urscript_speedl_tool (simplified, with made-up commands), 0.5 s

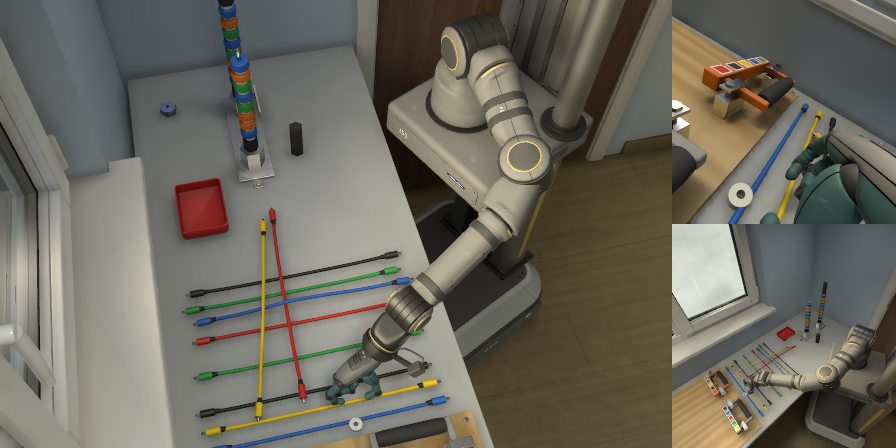R 34 1302 511, 7 95 -31, -98 0 -22, 22, tips 14 15 91, 14 63 91, 5 36 62. Base. Camera 1344, 0 82 57, 100 0 0

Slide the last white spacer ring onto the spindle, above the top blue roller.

speedl(in_tool([0.004, -0.002, 0.005, 0.00, 0.00, 0.00]), a=5)
rq_move(186)
set_thumb([0.000, 0.000, 0.000])
set_index([0.000, 0.000, 0.000])
set_middle([0.000, 0.000, 0.000])
set_base([0.000, 0.000, 0.000])
